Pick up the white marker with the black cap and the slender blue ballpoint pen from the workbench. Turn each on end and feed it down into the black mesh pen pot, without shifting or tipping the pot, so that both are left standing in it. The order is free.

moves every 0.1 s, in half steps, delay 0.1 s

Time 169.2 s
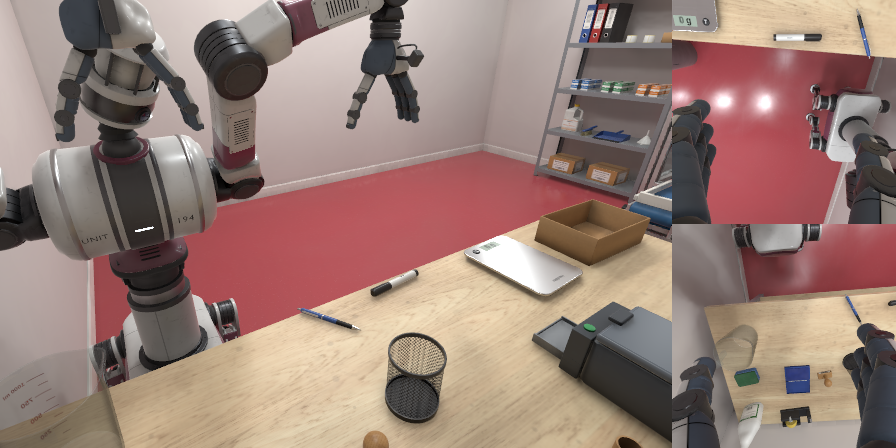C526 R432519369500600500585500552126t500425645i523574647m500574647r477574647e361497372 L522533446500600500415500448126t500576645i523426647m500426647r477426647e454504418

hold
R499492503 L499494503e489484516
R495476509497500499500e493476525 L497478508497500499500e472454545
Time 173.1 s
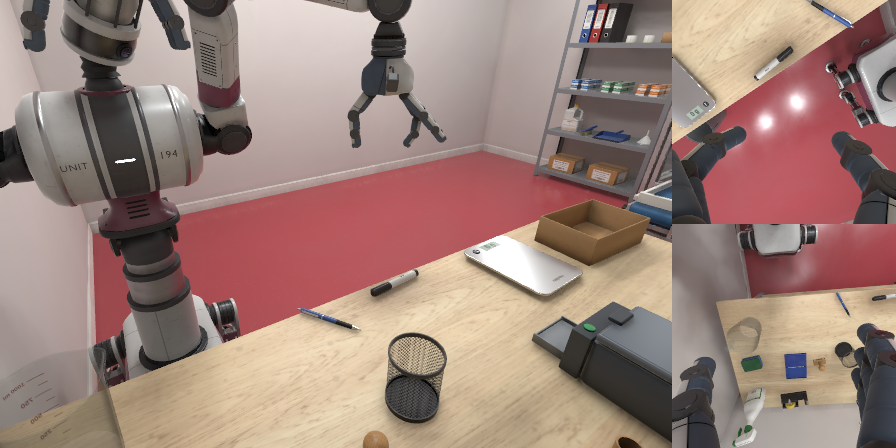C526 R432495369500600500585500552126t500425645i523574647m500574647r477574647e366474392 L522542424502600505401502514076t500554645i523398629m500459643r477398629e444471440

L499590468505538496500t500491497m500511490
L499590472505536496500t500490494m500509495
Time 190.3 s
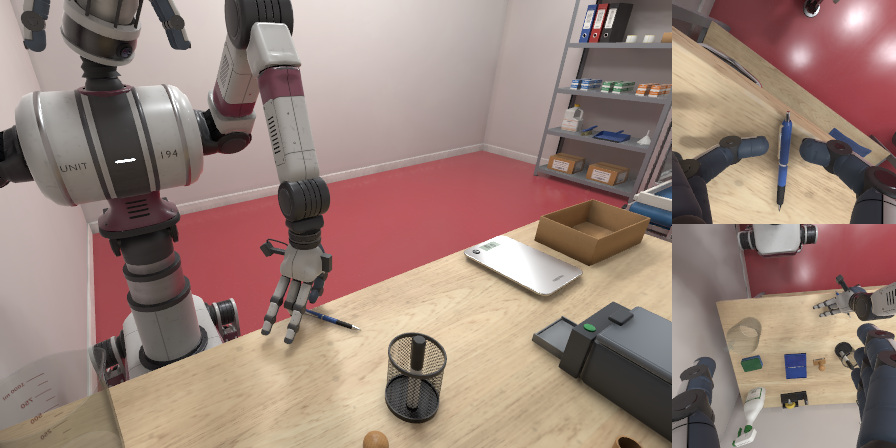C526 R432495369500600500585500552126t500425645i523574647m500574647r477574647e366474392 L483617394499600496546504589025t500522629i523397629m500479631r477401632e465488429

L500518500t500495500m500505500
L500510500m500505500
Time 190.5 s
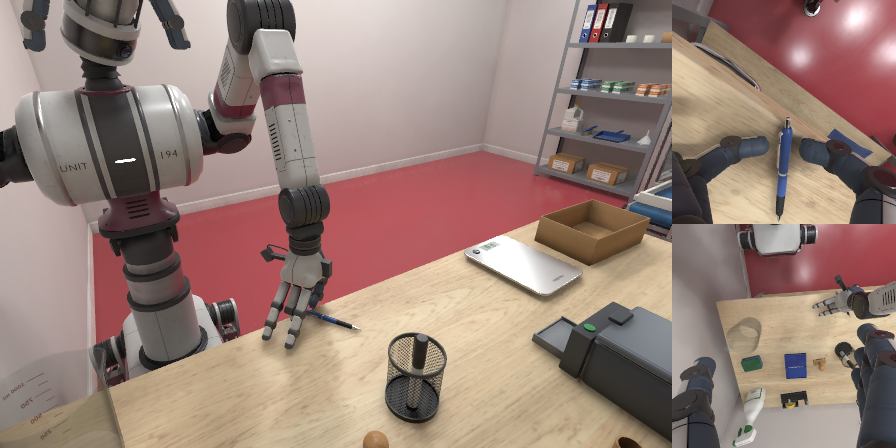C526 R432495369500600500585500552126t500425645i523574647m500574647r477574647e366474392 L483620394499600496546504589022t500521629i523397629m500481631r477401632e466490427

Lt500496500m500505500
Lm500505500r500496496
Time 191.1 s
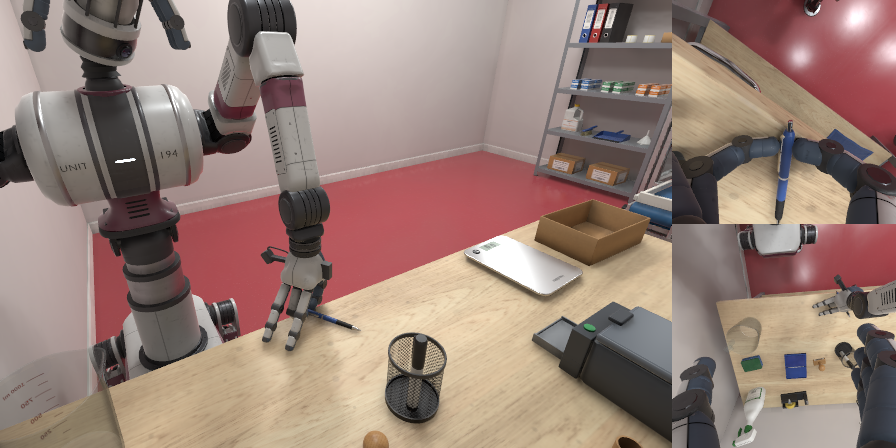C526 R432495369500600500585500552126t500425645i523574647m500574647r477574647e366474392 L483620394499600496546504589009t500516629i523397629m500489631r477402633e466491427

Lt500499498i500502502m500504497r500497497
Lt500497497i500506505m500508494r500499500
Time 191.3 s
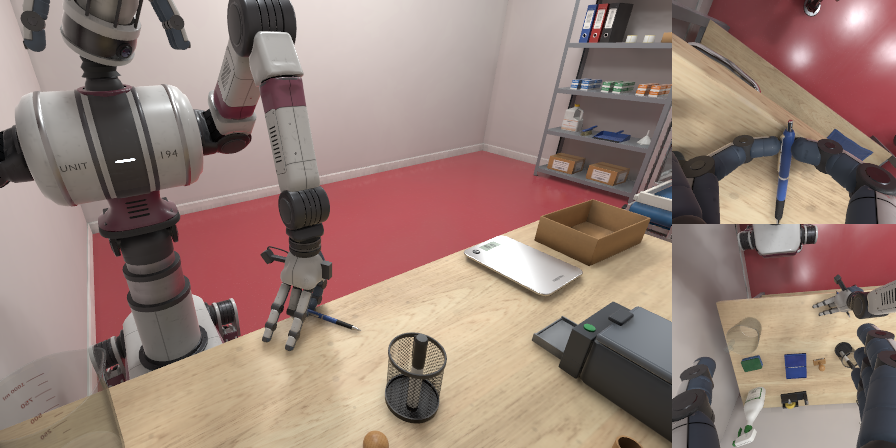C526 R432495369500600500585500552126t500425645i523574647m500574647r477574647e366474392 L483620394499600496546504589008t500516629i523397629m500489631r477402633e466491427

Lt500495497m500510494r500503503
L500496500i500506505m500508495r500505504
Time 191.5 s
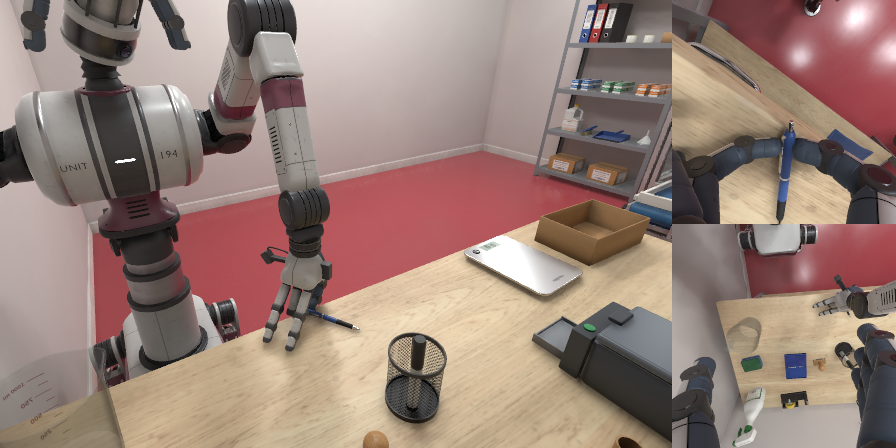C526 R432495369500600500585500552126t500425645i523574647m500574647r477574647e366474392 L483620394499600496546504589007t500516628i523400631m500491629r477402633e466491427

L500490500t500494497i500506505m500507497r500506505
L500482500t500493497i500506505m500506498r500507505
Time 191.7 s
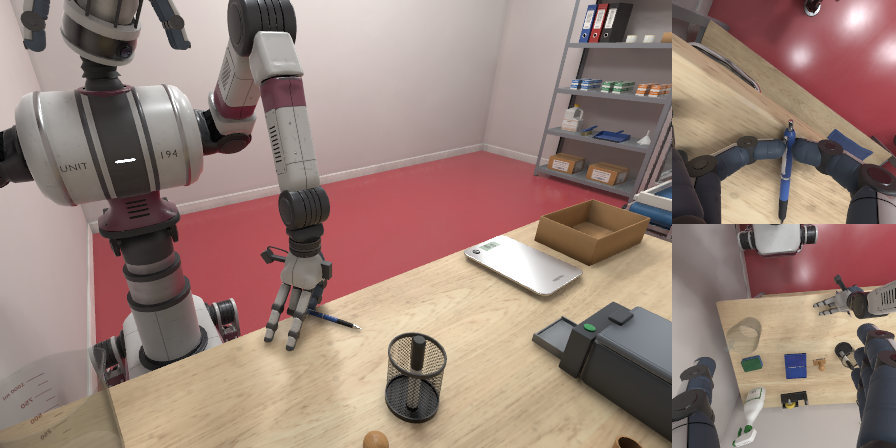C526 R432495369500600500585500552126t500425645i523574647m500574647r477574647e366474392 L483620394499600496546504589004t500515628i523403634m500493628r477405636e466490427

L500478500i500507505
L500472500i500507505m500507497e485482511
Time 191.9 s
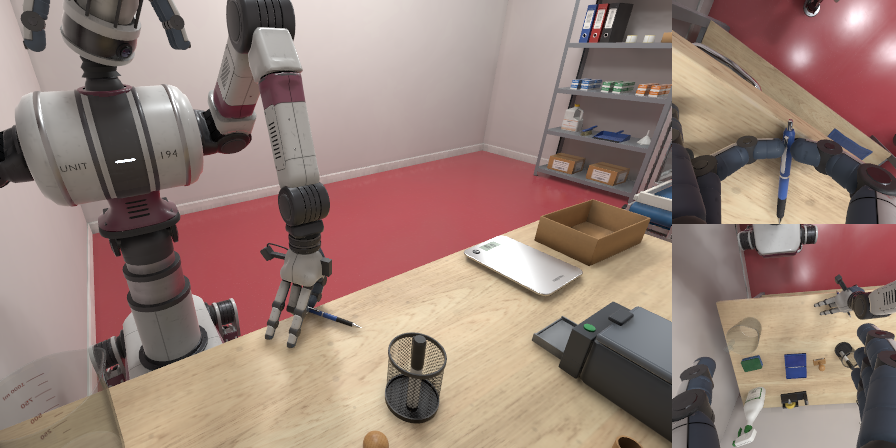C526 R432495369500600500585500552126t500425645i523574647m500574647r477574647e366474392 L483618394499600496546504589004t500514628i523406637m500492629r477409639e466489428

L500470500t500493497m500508497r500503502e483480512
L502470499i500504503r500503502
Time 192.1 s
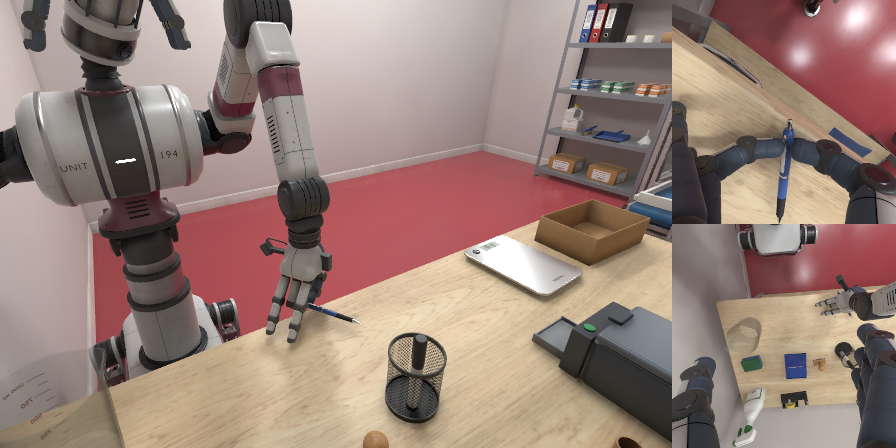C526 R432495369500600500585500552126t500425645i523574647m500574647r477574647e366474392 L483615394499600496546504589004t500514629i523410640m500492629r477411640e465487429

L500474500i500502501
L500484500t500493496i500499500
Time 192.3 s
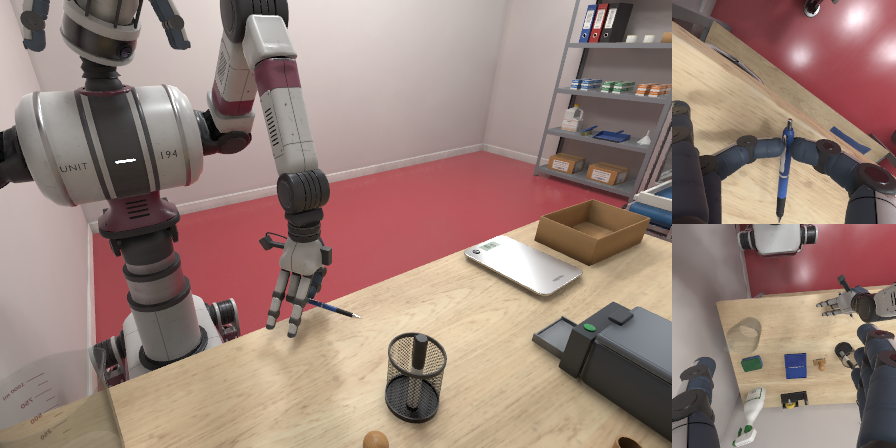C526 R432495369500600500585500552126t500425645i523574647m500574647r477574647e366474392 L483612394499600496546504589003t500514629i523412641m500492630r477413641e463485430

L500494500
hold
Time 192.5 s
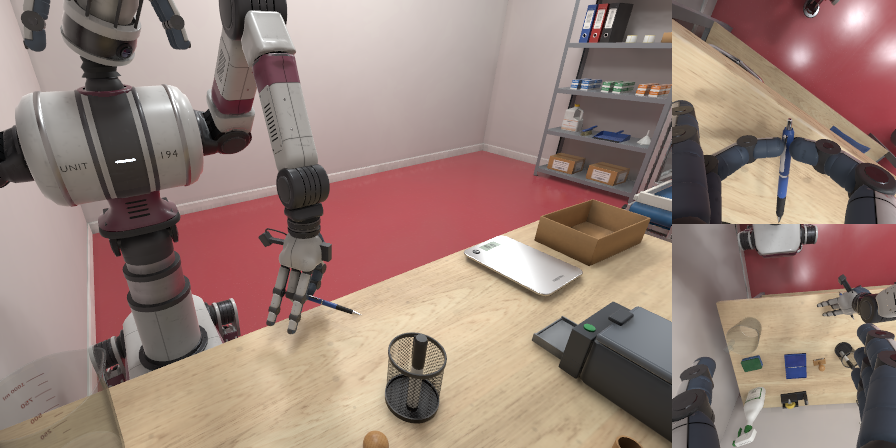C526 R432495369500600500585500552126t500425645i523574647m500574647r477574647e366474392 L483610394499600496546504589003t500514629i523414642m500492630r477413641e462484431

Li500499499
Li500502501
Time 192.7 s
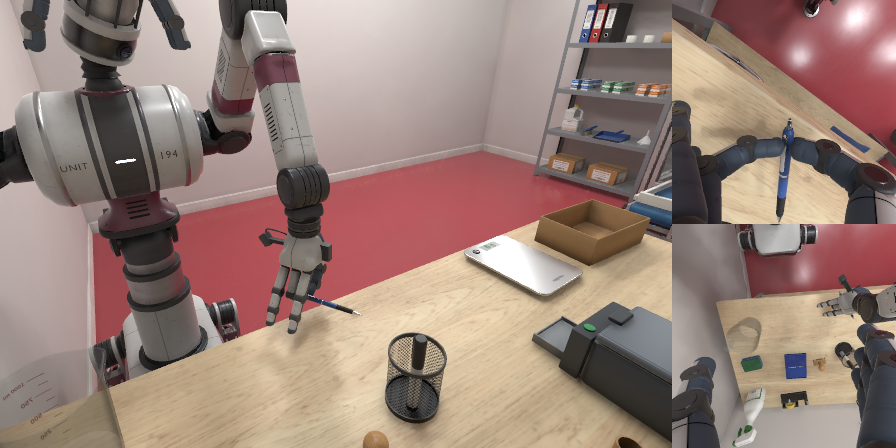C526 R432495369500600500585500552126t500425645i523574647m500574647r477574647e366474392 L483610394499600496546504589003t500514629i523412640m500492630r477413642e462484431

hold
Li500504502
